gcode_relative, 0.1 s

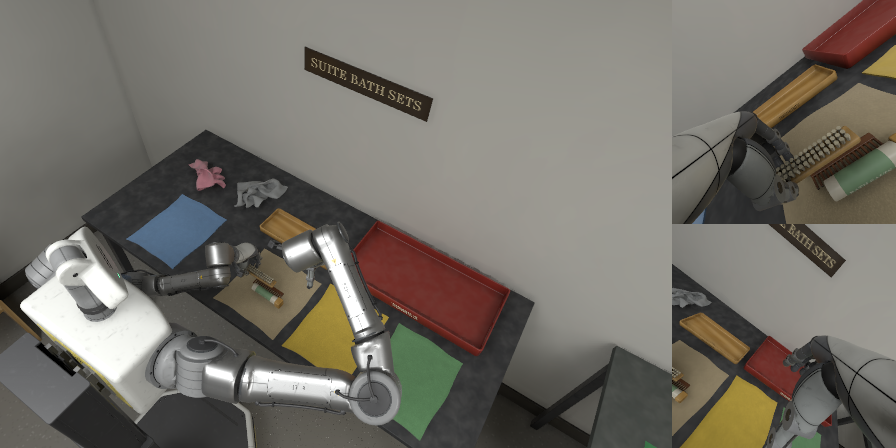R 479 -295 439, 0 0 -100, 100 0 0, 104, tips 9 -10 133, 25 112 135, 7 113 135, -11 113 131. L 547 40 71, 4 0 -100, -100 3 -4, 25, tips 15 -27 134, 26 -68 135, 7 -68 135, -11 -47 60. Base. Camera -98 -641 1433, 56 30 -77, 53 -85 6

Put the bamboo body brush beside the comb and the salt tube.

T2 G91 G1 X0.7 Y-3.4 Z-8.0 A0.1 B0.4 C-0.3 S10.5
